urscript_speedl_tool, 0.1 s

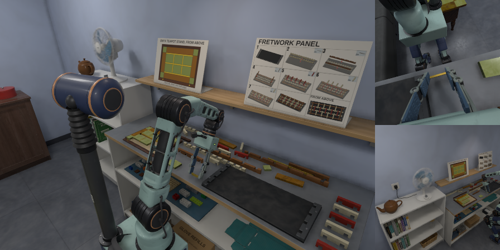R 13 661 864, -34 87 -36, -73 0 69, 49. Base. Camera 694, -2 43 90, 100 4 0

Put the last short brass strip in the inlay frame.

speedl(in_tool([0.029, 0.057, -0.081, -0.07, -0.09, 0.22]), a=5)
rq_move(185)
set_base([0.000, 0.000, 0.00])
